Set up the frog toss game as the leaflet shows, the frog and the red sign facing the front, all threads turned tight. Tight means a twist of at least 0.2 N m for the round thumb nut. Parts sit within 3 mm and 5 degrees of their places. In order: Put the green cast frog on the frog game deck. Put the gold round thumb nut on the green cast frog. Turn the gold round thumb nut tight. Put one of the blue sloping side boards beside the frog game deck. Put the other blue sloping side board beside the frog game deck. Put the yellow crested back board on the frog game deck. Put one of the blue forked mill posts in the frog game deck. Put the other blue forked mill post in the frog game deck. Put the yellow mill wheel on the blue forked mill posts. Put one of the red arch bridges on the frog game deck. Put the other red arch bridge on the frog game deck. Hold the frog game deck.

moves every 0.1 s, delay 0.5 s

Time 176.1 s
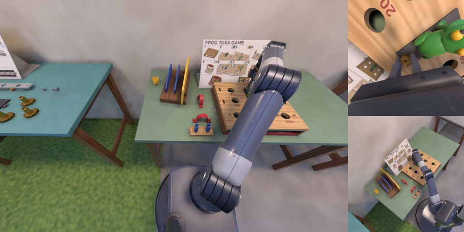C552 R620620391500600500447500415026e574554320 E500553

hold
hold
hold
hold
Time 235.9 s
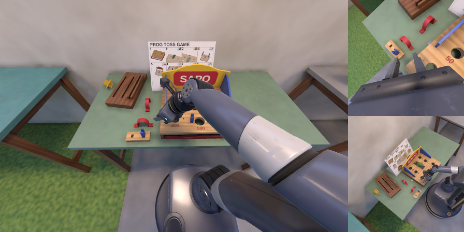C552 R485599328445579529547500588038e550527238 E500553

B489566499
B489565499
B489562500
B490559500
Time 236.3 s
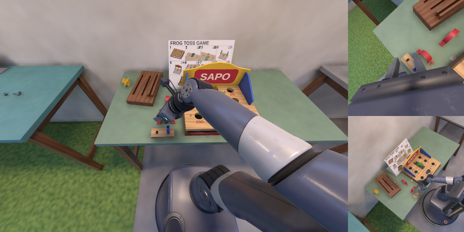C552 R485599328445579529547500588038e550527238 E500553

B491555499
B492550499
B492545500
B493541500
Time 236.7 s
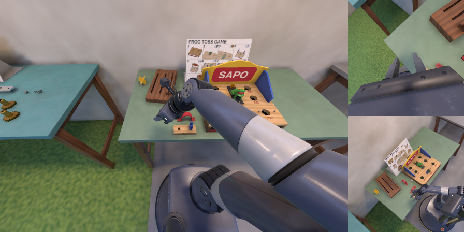C552 R485599328445579529547500588038e550527238 E500553

B494536500
B495531500
B495525500
B496519500
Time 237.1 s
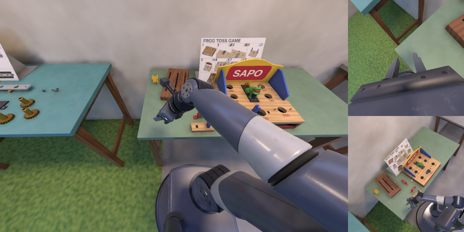C552 R485599328445579529547500588038e550527238 E500553

B498513500
B499508500
hold
hold
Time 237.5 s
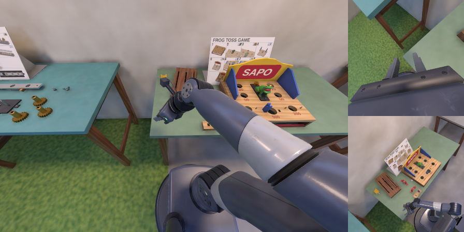C552 R485599328445579529547500588038e550527238 E500553

hold
hold
R509501505500501500500
R519503510500503500500
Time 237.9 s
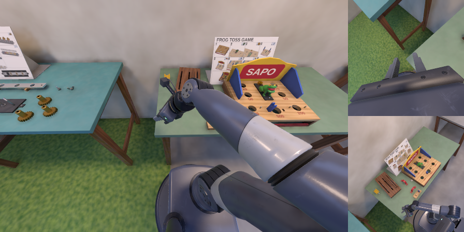C552 R485599328445579529547500588038e550527238 E500553

R532505517500508500500
R543506523500515500500
R554505527500522500500
R562504528500527499500
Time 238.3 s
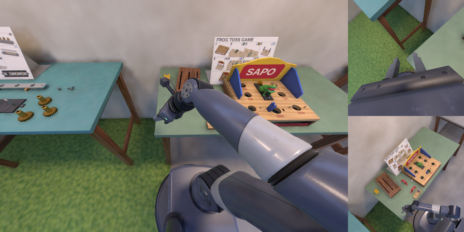C552 R487599328445579529547500588038e549527237 E500553

R565503524500528499500
R567503519500527499500
R567506511500525499500
R566509503500523499500
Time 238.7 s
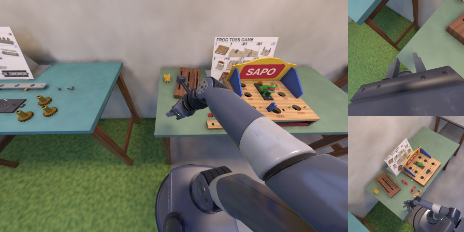C552 R505601337452578540565501576038e542527235 E500553

R562513495500521499500
R559518488500520499500
R554521483500519499500
R550522480500518499500
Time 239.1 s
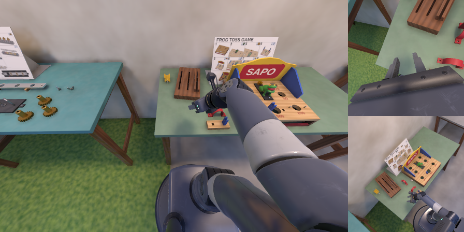C552 R533603344471579555589501546038e533527236 E500553

R540519482499514499500
R529516486499510499500
R519511491499506499500
R509507495499503499500
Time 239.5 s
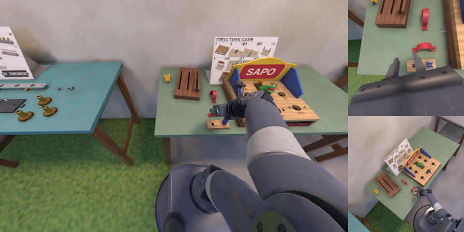C552 R558610339488578561598501518038e524527240 E500553

R504503498
hold
hold
hold
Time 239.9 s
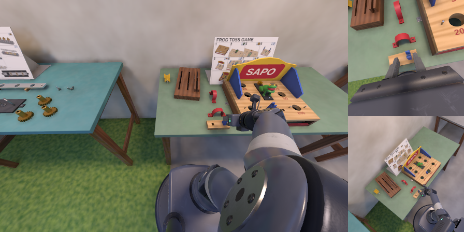C552 R571617333498579562600501502038e522526245 E500553

hold
hold
hold
R498506504
R496513509500499500500
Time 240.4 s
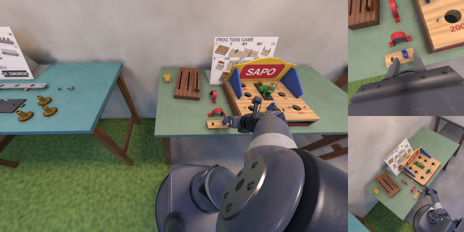C552 R572618332499579561600500501038e522526246 E500553

R497519513
R499522514
R500519512
R500514510
R499509507
R500506504
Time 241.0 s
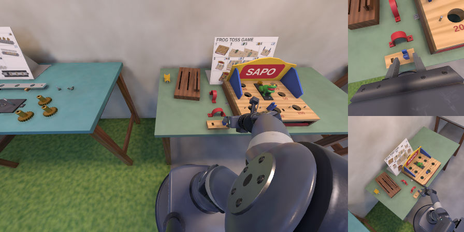C552 R571621335499579561600500502038e528525250 E500553

hold
hold
hold
R500500500500500500462
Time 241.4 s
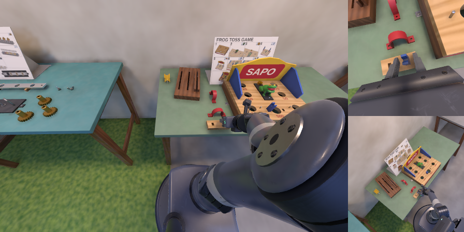C552 R571629340499579561600500502038e535523257 E500553

hold
hold
hold
hold
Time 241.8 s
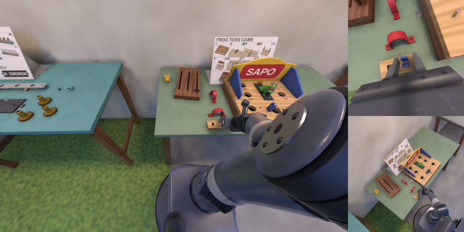C552 R571630340499579561600500502038e535523258 E500553

hold
hold
hold
R500491500
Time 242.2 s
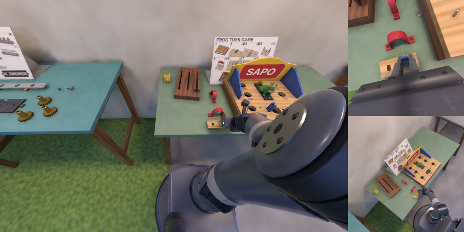C552 R571630340499579561600500502014e535523258 E500553

R501483500
R505481501
R512482503
R522477506
R532471509
R539468510501501500500
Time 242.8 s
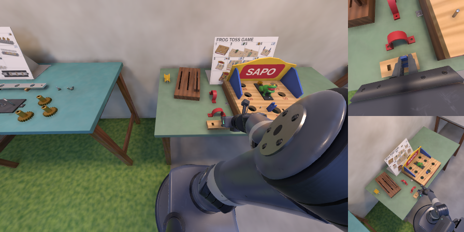C552 R571627340499579561600500502014e533523255 E500553

R542468510
R546468510
R550468510
R555471508
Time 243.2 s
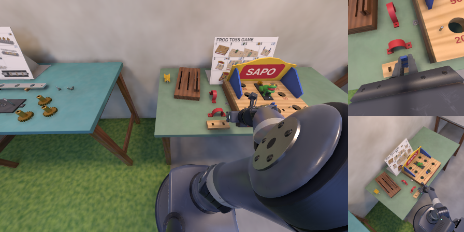C552 R578618342499579561600500502014e532523256 E500553

R558475507501501499500
R560482506
R561490505
R560503505
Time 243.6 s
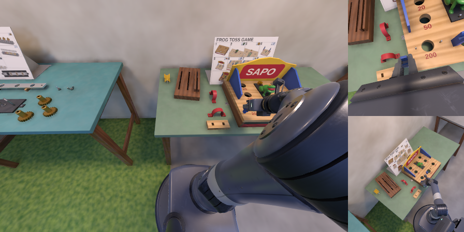C552 R597604346499579562600500502014e539523263 E500553

R557514506500501499500
R549526508
R540533510500501500500
R529531509
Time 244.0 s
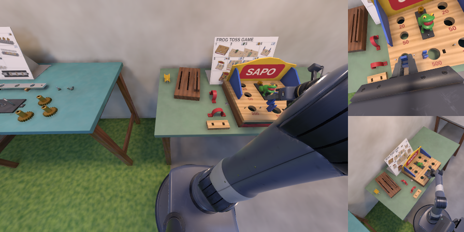C552 R623594348500578562600500501014e556525272 E500553

R517524507
R508516504500501499500
R504509502
hold
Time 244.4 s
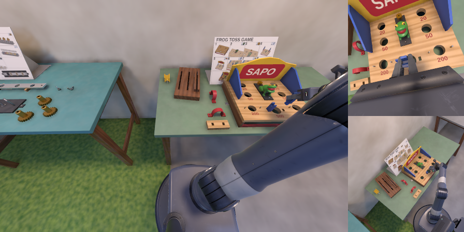C552 R646602351500579562600500501014e576533281 E500553

hold
hold
R499500500
hold
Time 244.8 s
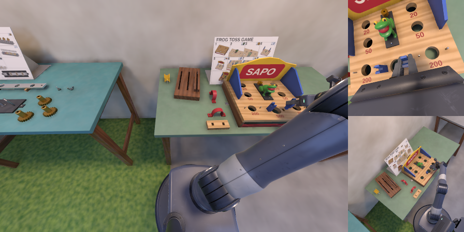C552 R653611353501579562600500499014e581537283 E500553

R498500500
hold
hold
hold
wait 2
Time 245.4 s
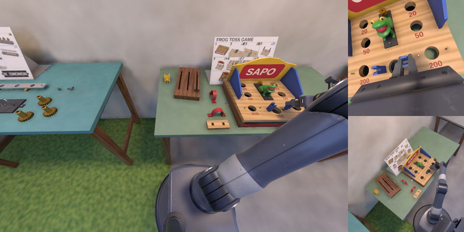C552 R654612353501579562600499499014e581537284 E500553

hold
hold
hold
R500499499
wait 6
R498502500
R496504500
R497506500
R499506500
R499507500
R499508499
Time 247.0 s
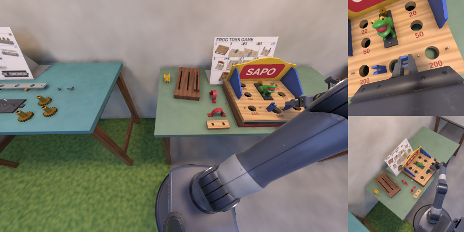C552 R653612353501579562600499499014e581537284 E500553

R500507499
R500505500
R499502500
hold
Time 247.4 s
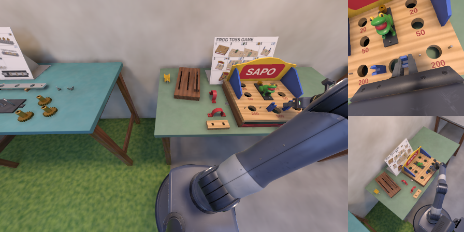C552 R653615353501579562600499499014e582537284 E500553

hold
hold
R499501500499500501515
hold
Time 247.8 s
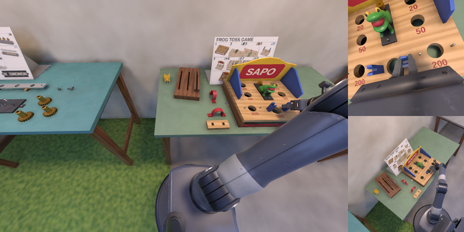C552 R653618353501579562600499499014e582537284 E500553

R499501500500500500500
R500499500
hold
hold
hold
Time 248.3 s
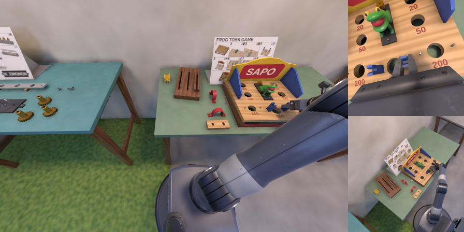C552 R652618353500579561600500499018e583538284 E500553

hold
R500492494
R500483489
R500475484
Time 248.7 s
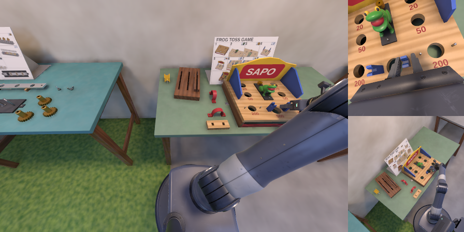C552 R652618353501579561600500499029e583538284 E500553

R499473482
R496476487
R491483496500499501500
R482487507499499502500
R472486517499499503500
R461483525499499505500
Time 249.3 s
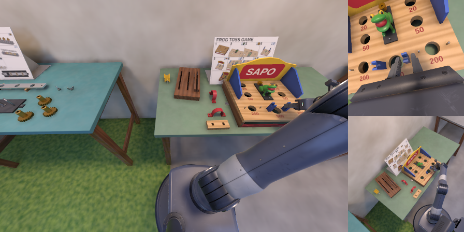C552 R652610348501579561600500499029e579534280 E500553

R454482530499499507500
R449482533499499508500
R447484534498499508497
R446485534498499508500
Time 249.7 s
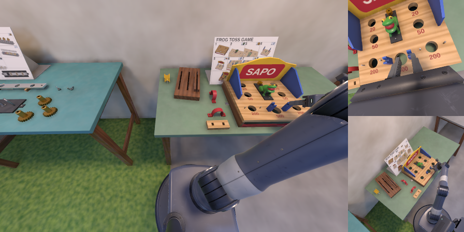C552 R647603348499579561600502500029e573532280 E500553

R448488534499499509500
R447492535499499509500
R446497535498498509500
R445501535498498510500
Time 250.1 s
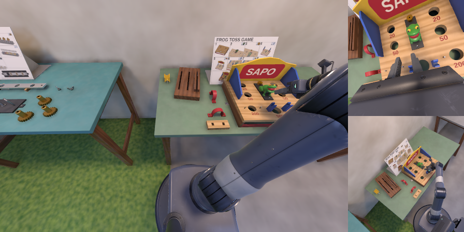C552 R627595362490580559599512501027e564529282 E500553

R446507534499499510497
R447512533499499510500
R448516532498498511497
R448518532498498511500
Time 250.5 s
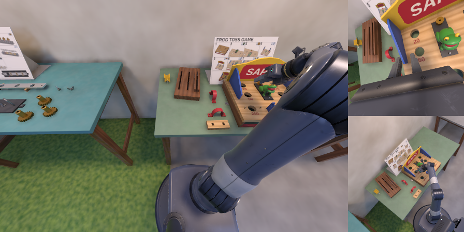C552 R604591378479579557597524502026e559528286 E500553

R447520531499499510500
R448520530499499509500
R448519529499499509500
R447518530499499508497
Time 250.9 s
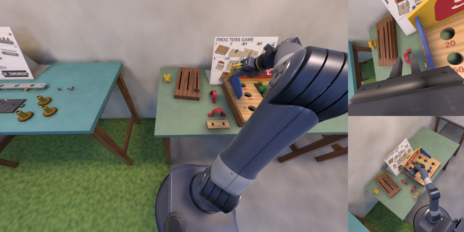C552 R581595393466577554592538503022e557531294 E500553

R447517529499499508500
R446516529499499508500
R446515529499499508500
R446515529499499508500
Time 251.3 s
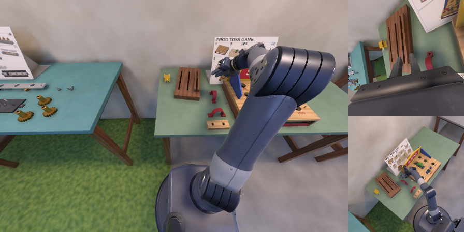C552 R558603408454573551586551503022e554535305 E500553

R447515528499499507500
R449514527500500506500
R455513525500500505500
R465512520500500504500
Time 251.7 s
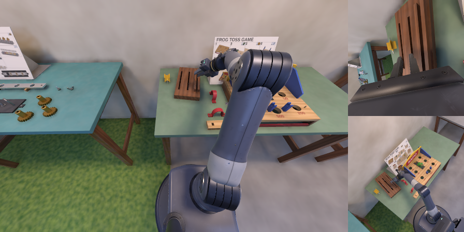C552 R534611421445568549579561503019e549542317 E500553

R476510514
R486506508501500501500
R493504504
R498501502
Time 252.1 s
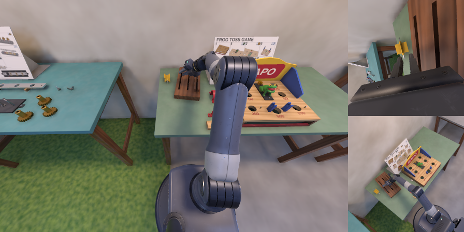C552 R512617434439563547573569503019e541552329 E500553

hold
hold
hold
hold
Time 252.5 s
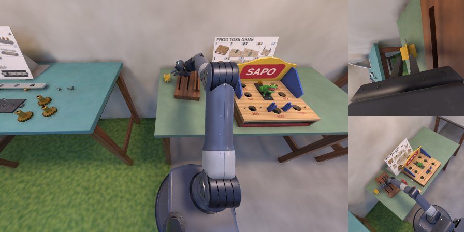C552 R502621440437562547571570503019e538557333 E500553

R501499499
R502499499
hold
hold
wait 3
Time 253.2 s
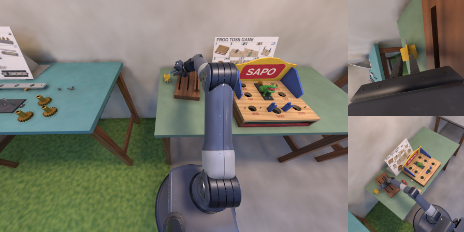C552 R502622440437561547571571503019e538557333 E500553

hold
R497504501
R493510504499500500500
R489515507
R486516509
R487513508
R491509506
R495506504
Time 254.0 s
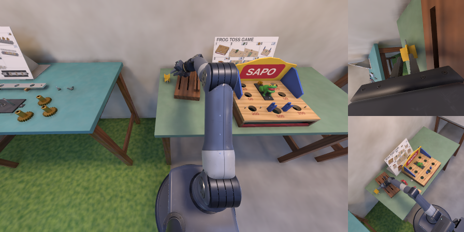C552 R501623441437561547571571503019e537559334 E500553

R497504502
hold
hold
R501498499500500500481
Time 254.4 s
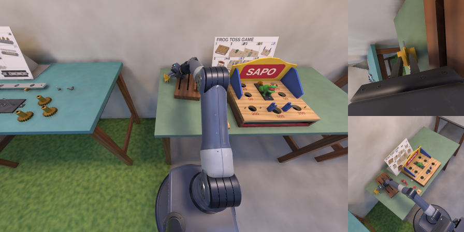C552 R496630445437562547571571502019e535564338 E500553

hold
hold
R500499499
hold
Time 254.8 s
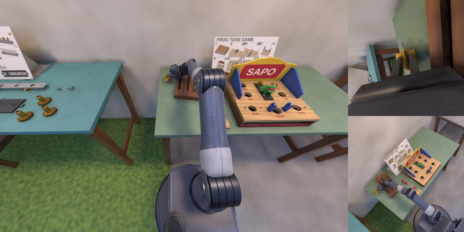C552 R494631446437562547571571503019e534566339 E500553

hold
hold
hold
R500500499
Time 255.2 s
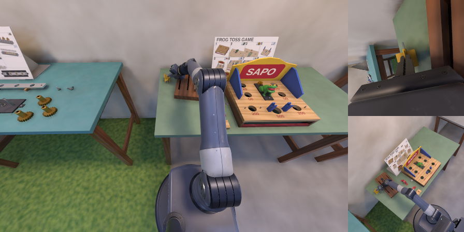C552 R495631446437562547571570503002e534566339 E500553

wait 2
R502491498
R506481497500501500500
R518472493501504500500
R530468488501506500500
R539468484500508500500
R546469481499510500500
R551471478500512500500
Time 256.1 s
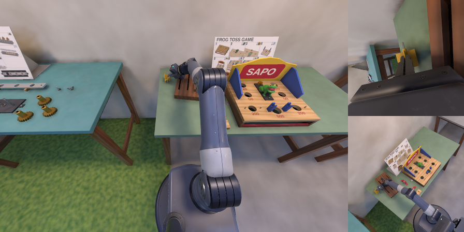C552 R495628445437562547571570502002e535564338 E500553

R554472476500513500500
R556473475500514500500
R557475474500514500500
R558476472500514500500
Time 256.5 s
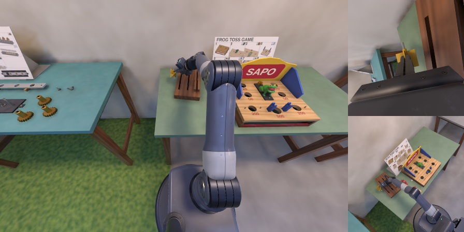C552 R511614438443562555571570493002e541550327 E500553

R558477470500515500500
R557477468500515500500
R556479467500515500500
R556481466499516500500
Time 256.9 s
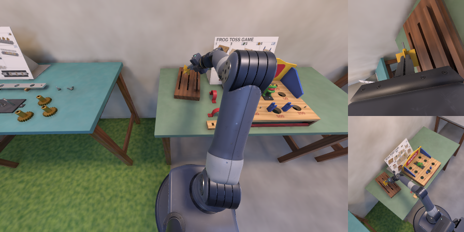C552 R535603427456561565568571479002e547538311 E500553

R556482464499518499500
R556484461500518499500
R555487459500519500500
R555490458500519500500
